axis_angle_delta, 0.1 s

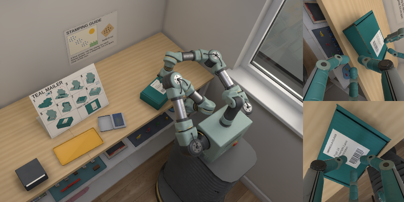R 516 -4 970, 3 1 -100, -97 -25 -3, 32, tips 0 -24 147, 21 12 147, -21 12 147. L 344 18 941, 75 15 -64, 63 13 77, 22, tips 0 19 146, 17 -10 147, -17 -9 147. Base. Camera -279 935 2360, 42 -44 -79, -62 -78 11

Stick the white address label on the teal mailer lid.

right position: 0.1 0.0 0.7; rotation: -0.68 0.73 0.06 0.1; thumb: 0.0 0.0 0.0; index: 0.0 0.0 0.0; middle: 0.0 0.0 0.0
left position: 0.0 0.0 0.0; gripper: 2.3; index: 0.0 0.0 0.0; middle: 0.0 0.0 0.0
base: 0.0 0.0 0.0
